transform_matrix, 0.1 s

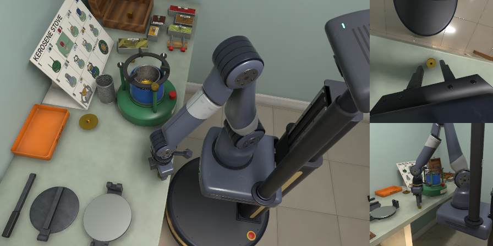R 318 134 44, 0 -1 -100, -50 87 -1, 44. Base. Camera 266 554 1035, 0 -54 -84, -99 -13 9
matrix: -0.867 -0.498 0.003 0.318 -0.498 0.867 -0.007 0.134 0.001 -0.008 -1.000 0.044; gripper: 0.044
base: 0.000 0.000 0.000

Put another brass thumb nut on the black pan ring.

matrix: -0.868 -0.497 0.003 0.318 -0.497 0.868 -0.007 0.134 0.000 -0.007 -1.000 0.042
